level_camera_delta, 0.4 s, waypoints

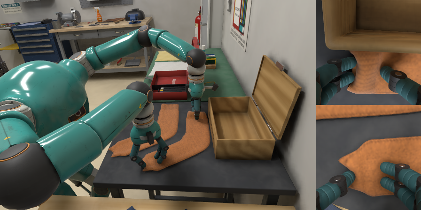R -64 475 482, 3 100 1, 91 -3 42, 33, tips 0 -27 146, 12 24 147, -12 24 147. L 120 476 735, 1 100 -2, -11 -2 -99, 33, tips 0 25 145, 12 -24 146, -12 -27 146. Base. Camera 1343, -4 50 87, 100 9 0

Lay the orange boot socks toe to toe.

R508502503501500497484t500509499i500492500m500492500 L499501493500500500488t500495500i500508500m500506500 B500500500
